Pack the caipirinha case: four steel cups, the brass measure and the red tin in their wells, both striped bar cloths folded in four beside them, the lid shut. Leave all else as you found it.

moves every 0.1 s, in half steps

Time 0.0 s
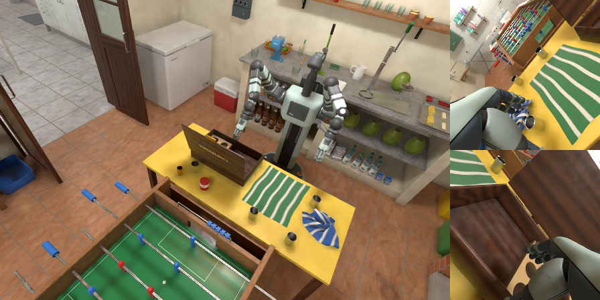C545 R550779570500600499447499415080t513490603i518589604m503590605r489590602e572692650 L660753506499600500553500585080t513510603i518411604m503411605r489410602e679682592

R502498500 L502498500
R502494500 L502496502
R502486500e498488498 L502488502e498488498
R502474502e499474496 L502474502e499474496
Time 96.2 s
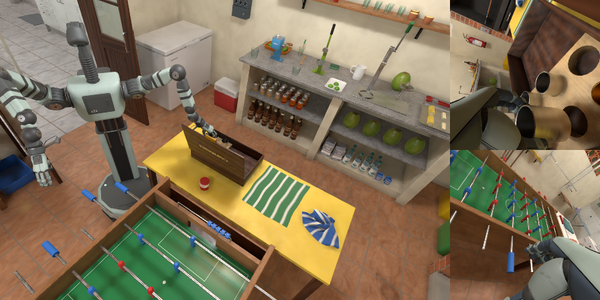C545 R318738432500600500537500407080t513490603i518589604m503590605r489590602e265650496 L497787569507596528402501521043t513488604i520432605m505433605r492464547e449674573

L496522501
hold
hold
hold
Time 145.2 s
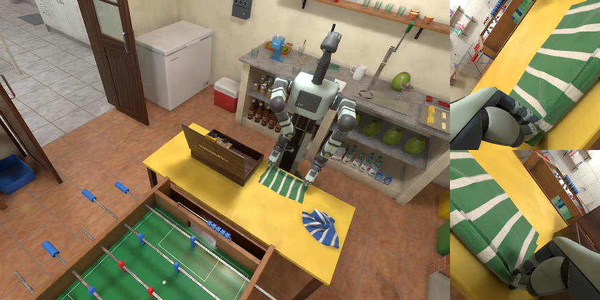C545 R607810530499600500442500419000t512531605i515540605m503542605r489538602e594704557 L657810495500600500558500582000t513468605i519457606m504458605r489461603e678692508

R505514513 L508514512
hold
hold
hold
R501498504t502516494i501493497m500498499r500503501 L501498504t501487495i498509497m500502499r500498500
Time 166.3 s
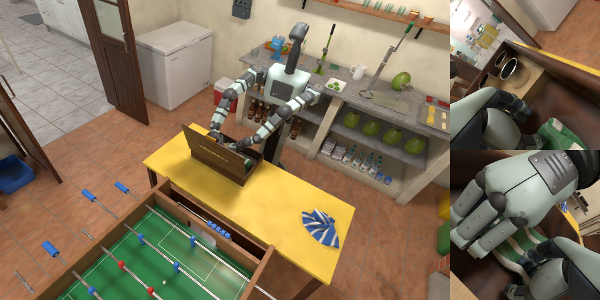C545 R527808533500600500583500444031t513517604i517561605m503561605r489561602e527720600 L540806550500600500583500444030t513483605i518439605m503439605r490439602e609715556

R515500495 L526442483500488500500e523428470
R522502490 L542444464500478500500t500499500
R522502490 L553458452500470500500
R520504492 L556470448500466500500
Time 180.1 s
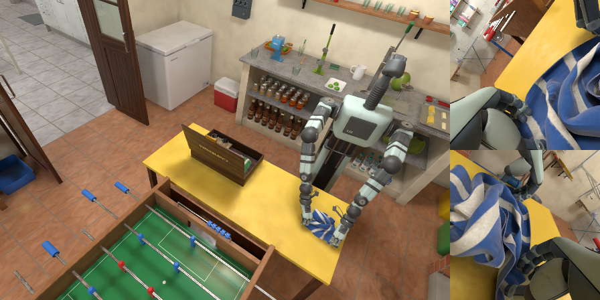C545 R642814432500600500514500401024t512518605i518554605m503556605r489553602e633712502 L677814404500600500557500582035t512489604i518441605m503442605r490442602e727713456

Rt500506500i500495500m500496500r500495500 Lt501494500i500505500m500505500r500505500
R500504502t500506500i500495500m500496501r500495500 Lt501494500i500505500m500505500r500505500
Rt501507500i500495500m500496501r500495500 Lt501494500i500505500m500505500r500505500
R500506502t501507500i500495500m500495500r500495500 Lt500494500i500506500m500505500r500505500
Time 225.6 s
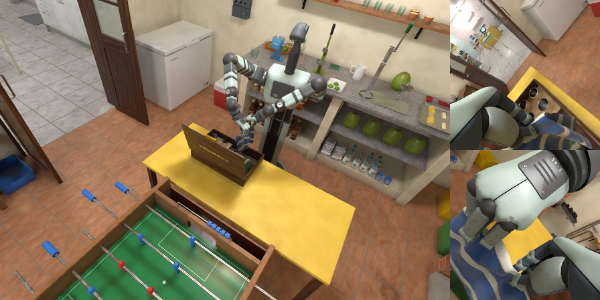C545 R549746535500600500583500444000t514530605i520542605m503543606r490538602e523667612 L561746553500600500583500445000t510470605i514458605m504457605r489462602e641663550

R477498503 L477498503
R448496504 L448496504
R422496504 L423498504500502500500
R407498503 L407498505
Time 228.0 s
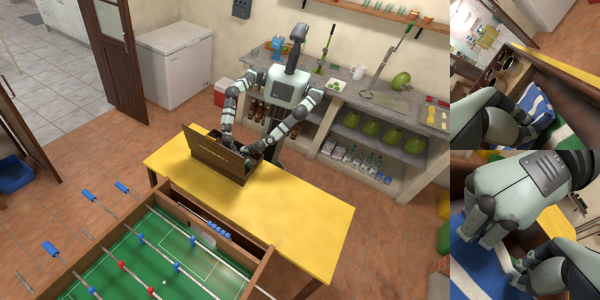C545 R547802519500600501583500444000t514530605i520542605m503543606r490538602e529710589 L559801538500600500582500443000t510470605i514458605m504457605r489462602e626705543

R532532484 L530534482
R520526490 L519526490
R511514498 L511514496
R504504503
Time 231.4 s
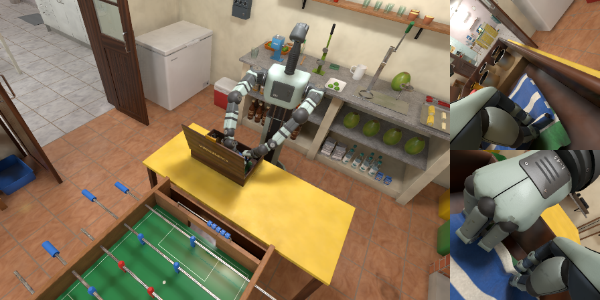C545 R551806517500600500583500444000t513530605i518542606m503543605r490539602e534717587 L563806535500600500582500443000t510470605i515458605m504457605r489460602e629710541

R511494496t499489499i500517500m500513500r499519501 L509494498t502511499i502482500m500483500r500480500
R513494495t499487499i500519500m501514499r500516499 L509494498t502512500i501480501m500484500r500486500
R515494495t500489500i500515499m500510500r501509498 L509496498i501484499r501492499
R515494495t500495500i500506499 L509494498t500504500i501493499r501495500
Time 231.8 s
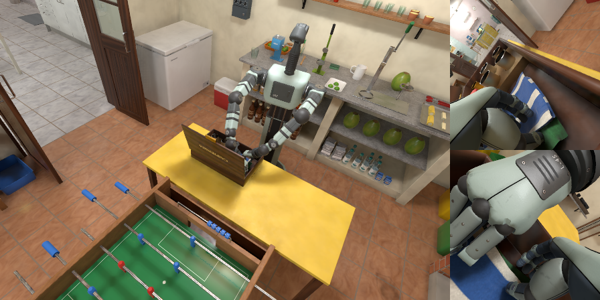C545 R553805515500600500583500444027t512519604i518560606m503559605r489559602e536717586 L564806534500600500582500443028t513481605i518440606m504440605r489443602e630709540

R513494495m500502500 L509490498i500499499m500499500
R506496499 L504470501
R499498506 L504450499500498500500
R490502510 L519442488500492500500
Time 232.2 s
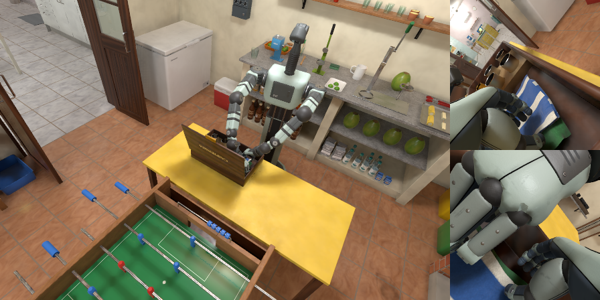C545 R554805514500600500583500444030t512518604i518561606m503561605r490562602e536716585 L565799533500600500583500444030t513482604i518439605m504439605r490439602e631703539

R485498513 L538446473500486500500
R485478515 L555456460500480500500
R485452515 L568464449502476502500
R487426516 L575466444502474502500
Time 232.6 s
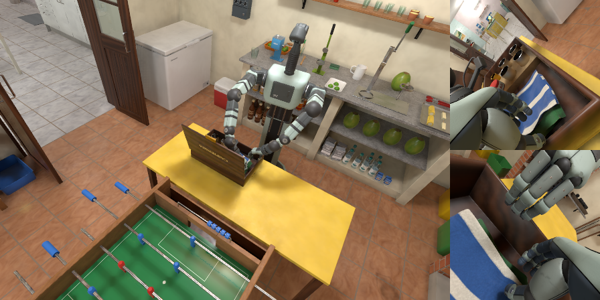C545 R551800517500600500583500444030t512518605i518561606m503561605r490562602e533711587 L576789524499600500590501456030t513482604i518439605m504439605r490439602e643692536

R485410515e471432521 L579462443500474500500
R480406518 L579460443500474498500e572472488
R475416521 L579462445500474500500
R478436518 L575464446500476500500
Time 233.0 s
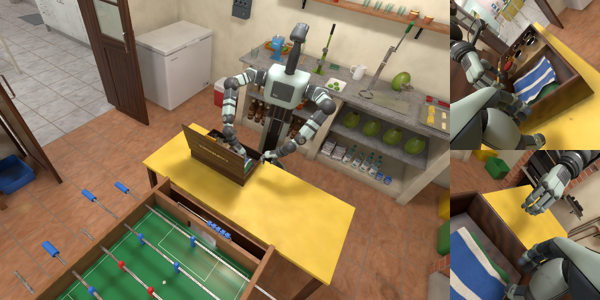C545 R546781520500600500583500444030t512518605i518561606m503561605r490562602e526695593 L594781511499600500597501475030t513482604i518439605m504439605r490439602e659684533

R487454512 L568468449500478498500
R494476507 L553476460500484498500
L536484475498488500500
L517492487
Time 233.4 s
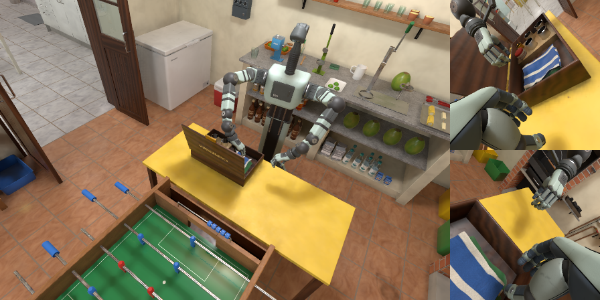C545 R544775522500600500583500444030t512518605i518561606m503561605r490562602e525690595 L606776502499600500599501488030t513482604i518439605m504439605r490439602e668681534

L504496499
hold
R499498504
hold
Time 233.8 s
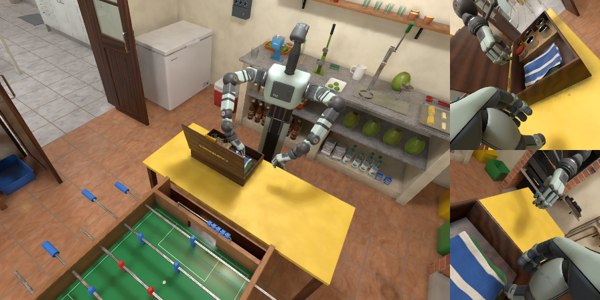C545 R544775522500600500583500444030t512518605i518561606m503561605r490562602e525690595 L606776502500600500599500489030t513482604i518439605m504439605r490439602e669680534

hold
hold
hold
L499498504
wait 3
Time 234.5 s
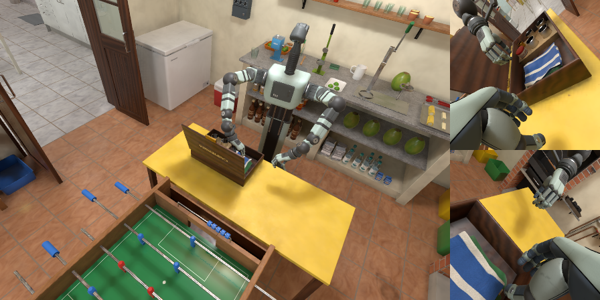C545 R544775522500600500583500444030t512518605i518561606m503561605r490562602e525690595 L606776502500600500599500489030t513482604i518439605m504439605r490439602e669680534

B500504499
B501515496
B502530491
B503541488
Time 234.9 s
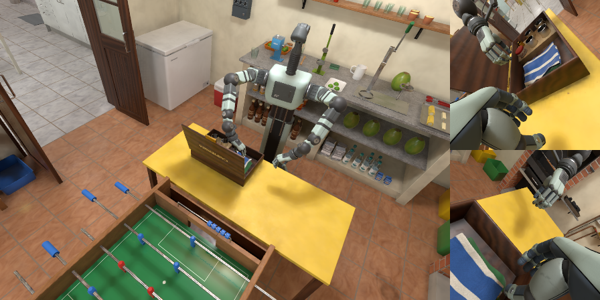C545 R546775521501600500582499442030t512518605i518561606m503561605r490562602e530690594 L608775500500600499599500487030t513482604i518439605m504439605r490439602e673680530

B503546487
B503545488
B502537490
B501522494
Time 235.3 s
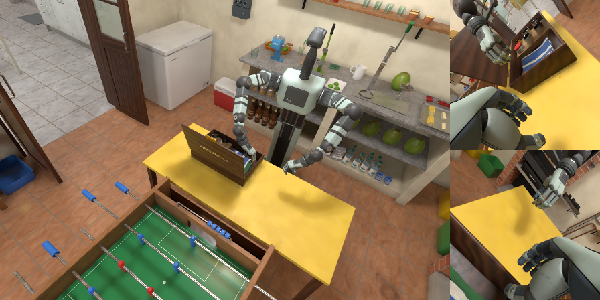C545 R562775512499600501580501440030t512518605i518561606m503561605r490562602e545690588 L623776489499600500599501484030t513482604i518439605m504439605r490439602e686680519

hold
hold
hold
hold
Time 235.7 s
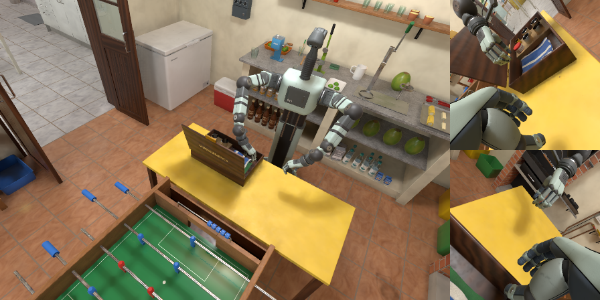C545 R560775514500600500579500439030t512518605i518561606m503561605r490562602e546690588 L621775490500600499599500483030t513482604i518439605m504439605r490439602e686680519

R511498496
hold
hold
hold
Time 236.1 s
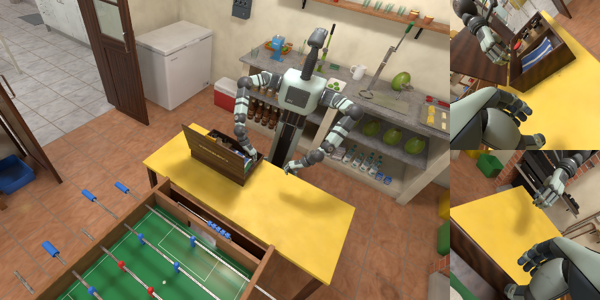C545 R562775512500600500580500439030t512518605i518561606m503561605r490562602e546690587 L623776489499600500599501484030t513482604i518439605m504439605r490439602e687680518

hold
R489478504501508496500t500498500i500502500m500502500r500502500
R480458500504516491500t500497500i500503500m500503500
R471440500505524487500r500502500
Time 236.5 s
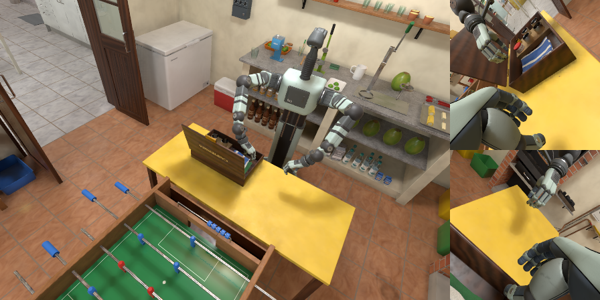C545 R559771513503600501576498435033t512517604i518562606m503562605r490563602e545689589 L622776490500600500599500484030t513482604i518439605m504439605r490439602e687680518

R465430501505528485500
R461424500504530482500
R461426500502532482500
R461426500502532482500
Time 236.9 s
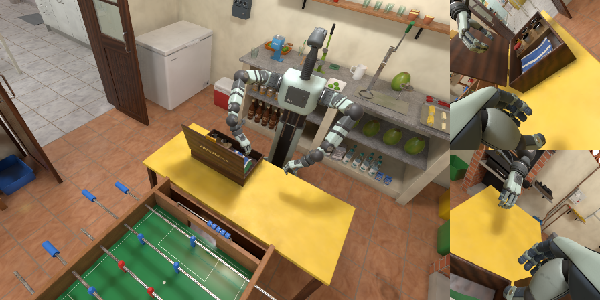C545 R551755512517599502558492419036t512515604i518564606m503564605r490564602e540684597 L622776490500600500599500484030t513482604i518439605m504439605r490439602e687680518

R464428499500532482500
R464432499497532483500
R462432496497532485500
R464436497495532487500
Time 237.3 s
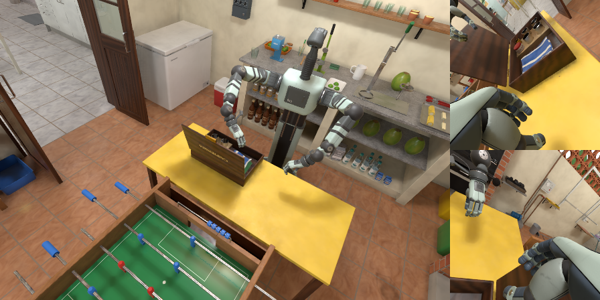C545 R543740511530595495535484408036t512515604i518564606m503564605r490564602e537681604 L622776490500600500599500484030t513482604i518439605m504439605r490439602e687680518

R464436495492532488500
R464440495490532490500
R467444493489532492500
R466446489489534492500
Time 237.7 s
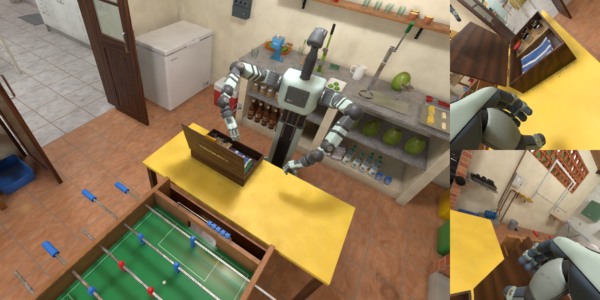C545 R535726509535592480509476403036t512515604i518564606m503564605r490564602e534678611 L622776490500600500599500484030t513482604i518439605m504439605r490439602e687680518

R462450486489534492500
R456456485490532488500
R452460484491530484500
R444470484494528480500
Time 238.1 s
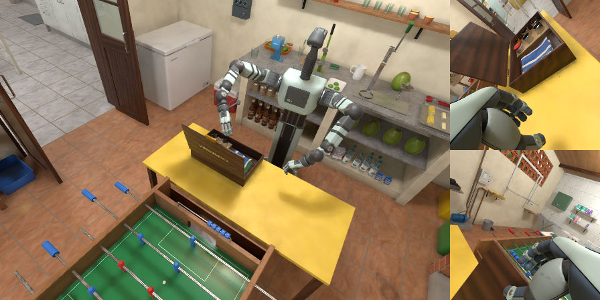C545 R525716505537586465482469406036t512515604i518564606m503564605r490564602e534678613 L622776490500600500599500484030t513482604i518439605m504439605r490439602e687680518

R438480485496526479500
R430494494499526475500
R423508506501526476500
R420520520501524478500
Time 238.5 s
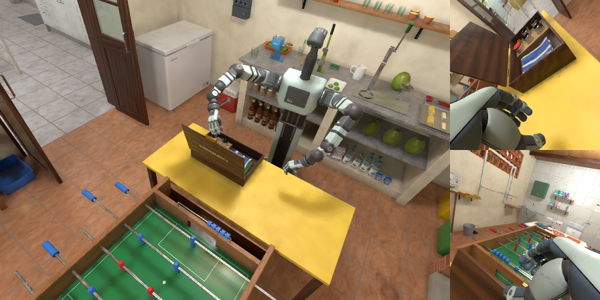C545 R509714503544579456459474413036t512515604i518564606m503564605r490564602e533684609 L622776489500600500599500484030t513482604i518439605m504439605r490439602e687680518

R425524527500522480500
R444522525499516485500
R463516521500510492500
R483506511501506496500
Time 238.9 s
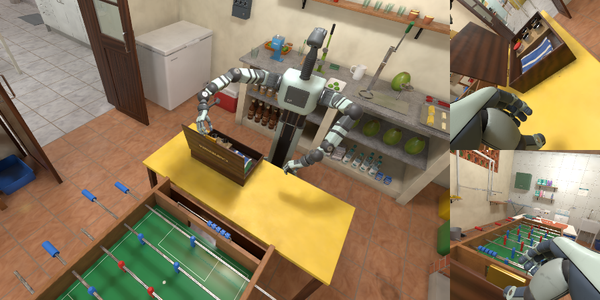C545 R495719507547573450445480419036t512515604i518564606m503564605r490564602e531690609 L622776490500600500599500484030t513482604i518439605m504439605r490439602e687680518

hold
R506498501
hold
hold
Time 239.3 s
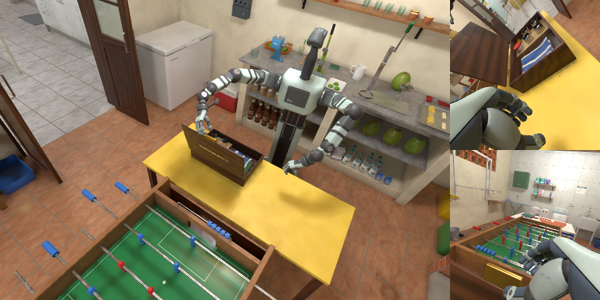C545 R494720507547573450444480419036t512515604i518564606m503564605r490564602e531690609 L622776490500600500599500484030t513482604i518439605m504439605r490439602e687680518

hold
R505498503
hold
R505498503
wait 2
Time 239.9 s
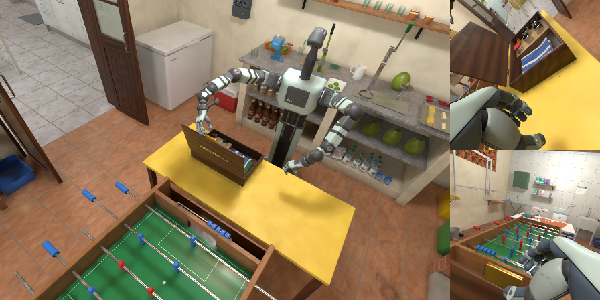C545 R495720508547573450444480419036t512515604i518564606m503564605r490564602e531690609 L622776490500600500599500484030t513482604i518439605m504439605r490439602e687680518

R511508496
R517516489
R519522486
R522524484
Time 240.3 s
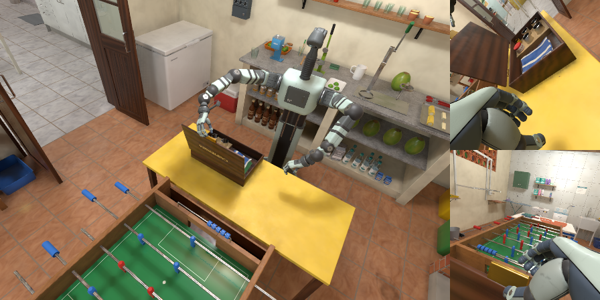C545 R497723505547573450444480419036t512515604i518564606m503564605r490564602e531691608 L622776490500600500599500484030t513482604i518439605m504439605r490439602e687680518

R519520488
R516514491
R511508496
hold
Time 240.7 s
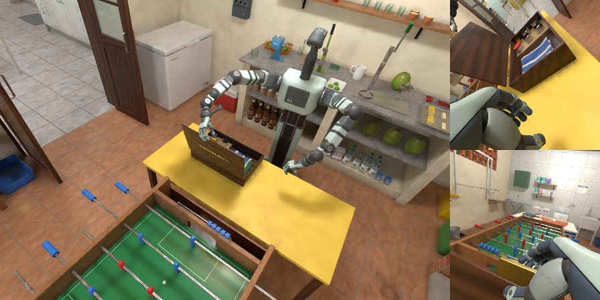C545 R500727502547573450444480419036t512515604i518564606m503564605r490564602e532693607 L622776490500600500599500484030t513482604i518439605m504439605r490439602e687680518

hold
hold
Rt500504500i500496500m500497500r500497500
Rt500506500i500494500m500496500r500495500
Ri500494500m500496500
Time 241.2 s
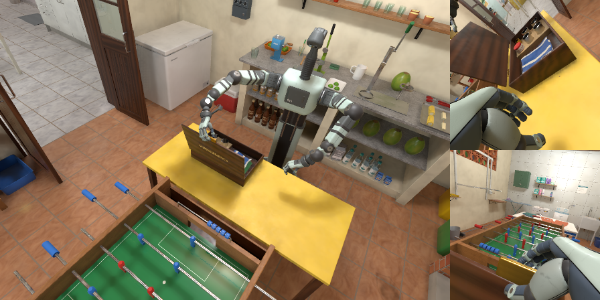C545 R500727502547573450444480419028t512519605i518559606m503561605r490560602e532693607 L622776490500600500599500484030t513482604i518439605m504439605r490439602e687680518

Rt500505500i500494500m500496500r500495500
Rt500504500i500494500m500496500r500495500
Rt500504500i500494500m500496500
Rt500504500i500498500m500496500r500495500
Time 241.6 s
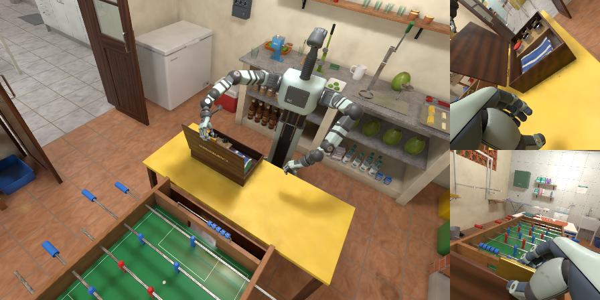C545 R500727502547573450444480419019t513524605i518554606m503556605r490555602e532693607 L622776490500600500599500484030t513482604i518439605m504439605r490439602e687680518

Rt500504500m500496500r500495500
Rt500504500m500496500
Rt500505500m500496500r500495500
Rt500505500m500496500r500495500
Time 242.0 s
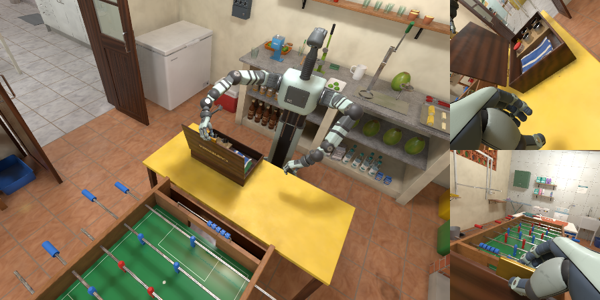C545 R500727502547573450444480419012t513529605i518555606m503551605r490549602e532693607 L622776490500600500599500484030t513482604i518439605m504439605r490439602e687680518

Rt500505500m500495500r500495500
Rt500505500m500497500r500495500
Rt500505500m500501500r500495500
Rt500504499i500495499m500499499r500499500
Rt501509496i500492498m500496498r500499499
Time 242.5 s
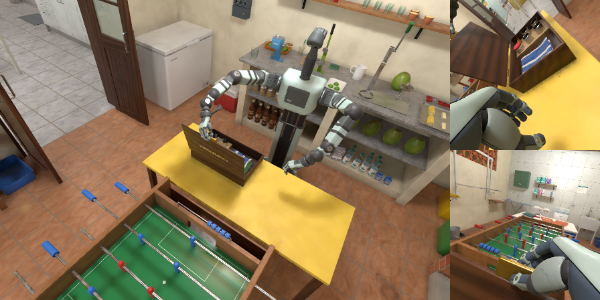C545 R500727502547573450444480419007t513532605i518554606m503550606r489546603e532693607 L622776490500600500599500484030t513482604i518439605m504439605r490439602e687680518

Rt501513494i499489497m500494498
Rt501513494i499490497r501497499
Rt501513495r501497499
Rt500511496i500492497
Rt500509497i500493498m501497499
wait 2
R519492526495500505500e484496539
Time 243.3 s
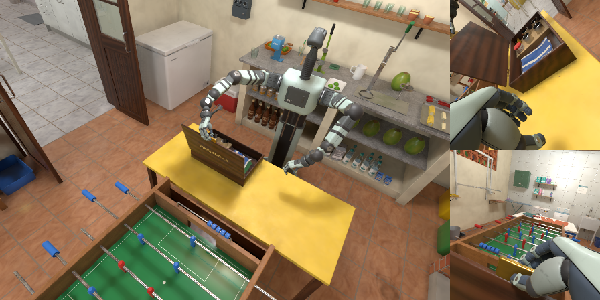C545 R500727502547573450444480419005t513532604i518553606m504549605r490545602e532693607 L622776490500600500599500484030t513482604i518439605m504439605r490439602e687680518

R536486552490500510500e468488583
R550486574487500514500t500511496m500496498
R556490583487500516500
R561498588487502516500
